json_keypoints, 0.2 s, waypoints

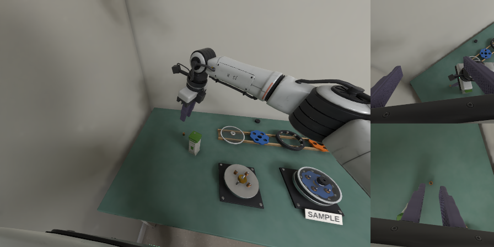R 577 81 143, 12 22 -97, 88 -47 0, 30. L 586 185 602, 57 -31 -76, -48 -88 0, 128. Base. Camera 151 14 516, 71 11 -70, 16 -99 0
{"right": {"points": [562.9, 54.7, 259.2, 555.6, 92.8, 142.9, 599.3, 69.4, 143.1]}, "left": {"points": [517.5, 222.3, 692.8, 551.1, 119.9, 601.9, 621.6, 250.0, 601.9]}, "base": [0.0, 0.0, 0.000]}

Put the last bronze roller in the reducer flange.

{"right": {"points": [564.8, 56.6, 206.7, 558.6, 95.8, 90.8, 602.2, 72.4, 91.1]}, "left": {"points": [517.8, 220.8, 693.0, 551.2, 118.4, 602.0, 621.9, 248.4, 602.0]}, "base": [-0.1, -0.1, 0.000]}
